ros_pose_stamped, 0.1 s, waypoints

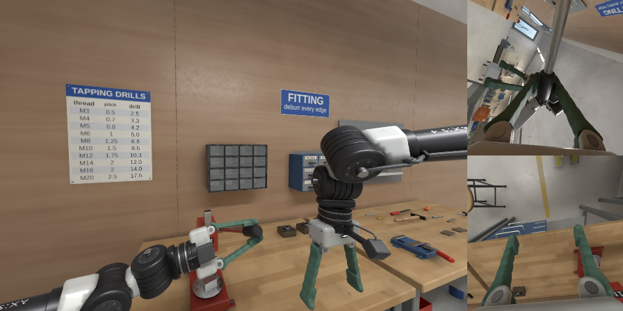R 481 -339 1148, 0 0 -100, 0 100 0, 124. L 591 -196 1254, 1 -98 21, 39 19 90, 20. Camera 219 -26 1469, 96 -29 -4, -29 -96 0
right_pose: {position: {x: 0.4813, y: -0.3386, z: 1.1479}, orientation: {x: 0.000, y: -1.000, z: 0.000, w: 0.000}}
right_gripper: {position: 0.1240}
left_pose: {position: {x: 0.5912, y: -0.1958, z: 1.2539}, orientation: {x: 0.616, y: 0.130, z: -0.153, w: 0.762}}
left_gripper: {position: 0.0205}

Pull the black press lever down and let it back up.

right_pose: {position: {x: 0.4815, y: -0.3385, z: 1.1483}, orientation: {x: 0.000, y: -1.000, z: 0.000, w: 0.000}}
left_pose: {position: {x: 0.6159, y: -0.1944, z: 1.2943}, orientation: {x: 0.603, y: 0.190, z: -0.202, w: 0.748}}
left_gripper: {position: 0.0165}
